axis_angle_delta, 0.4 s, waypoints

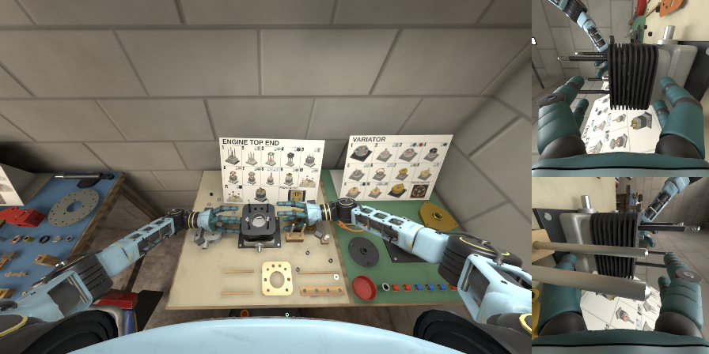R 420 -66 920, 0 97 -24, 0 24 97, 112, tips 18 -66 131, 19 65 131, -19 65 131, -19 -66 131. L 407 110 916, 0 -100 -1, 0 1 -100, 100, tips 19 60 131, 19 -56 132, -19 -56 132, -19 59 131. Base. Head 0 52. Camera 129 0 1527, 62 0 -79, 0 -100 0

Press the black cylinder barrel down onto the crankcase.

right position: 0.1 0.1 0.2; rotation: 1.00 -0.01 0.02 11.1; thumb: 0.0 0.0 0.0; index: 0.0 0.0 0.0; middle: 0.0 0.0 0.0; ring: 0.0 0.0 0.0
left position: 0.0 0.2 0.5; rotation: -1.00 0.02 -0.03 2.4; gripper: 11.2; thumb: 0.0 0.7 0.0; index: 0.0 -1.0 -0.1; middle: 0.0 -0.9 -0.1; ring: 0.0 0.8 0.0
base: 0.0 0.0 0.0
